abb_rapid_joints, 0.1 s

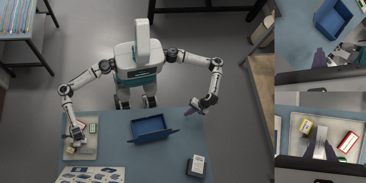R joints 72 71 -71 84 75 -96 114, 451 -531 36, -4 -17 -98, -97 23 0, 35. L joints 97 64 -82 97 115 -88 -4, 457 254 171, 0 -42 -91, -64 -70 33, 0. Torso joints 292. Base. Camera 814 -216 1654, -37 11 -92, 22 98 2
T_ROB_R: MoveAbsJ [72.2,71.3,-71.1,84.2,75.2,-95.6,114.4], vmax, fine, tool0;
T_ROB_R: g_MoveTo 35.1;
T_ROB_L: MoveAbsJ [96.5,64.0,-82.4,97.3,115.2,-88.2,-3.6], vmax, fine, tool0;
T_ROB_L: g_MoveTo 0.0;
Set_torso [291.7];
Set_base [0.0,0.0,0.0];

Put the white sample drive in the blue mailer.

T_ROB_R: MoveAbsJ [80.5,71.6,-73.2,84.5,77.1,-101.7,113.9], vmax, fine, tool0;
T_ROB_R: g_MoveTo 0.0;
T_ROB_L: MoveAbsJ [96.6,63.9,-82.4,97.3,115.2,-88.3,-3.5], vmax, fine, tool0;
Set_torso [290.8];
Set_base [0.1,0.0,0.0];
